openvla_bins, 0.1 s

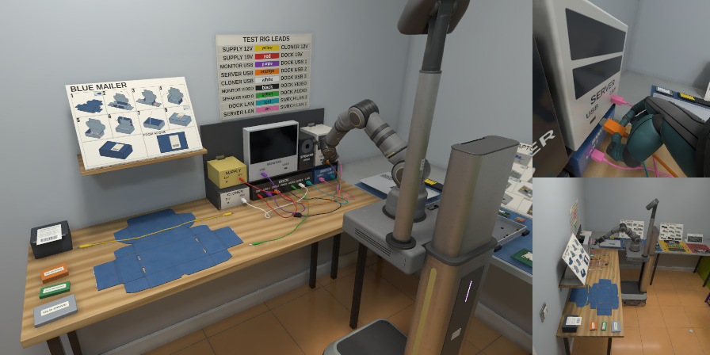R 306 -70 1735, -28 56 78, 86 -21 46, 6, tips 16 26 91, 15 50 92, 5 39 52. Base. Camera 753, -1 -92 -40

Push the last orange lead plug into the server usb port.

127 128 129 128 126 127 0 128 128 128 128 128 128 128 128 128 128 128 128
